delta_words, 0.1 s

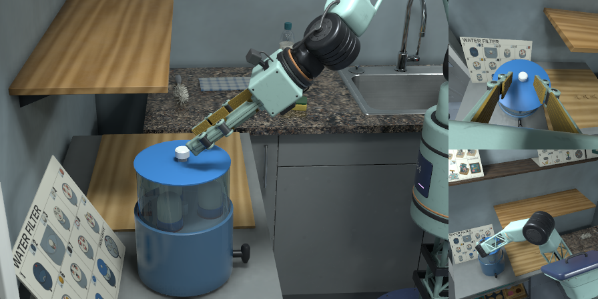R -45 606 1281, -76 65 9, 12 0 99, 64. Camera 946, 0 45 90, 100 0 0

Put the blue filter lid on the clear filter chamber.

R right 22 up 30 tipaway 0 open 16
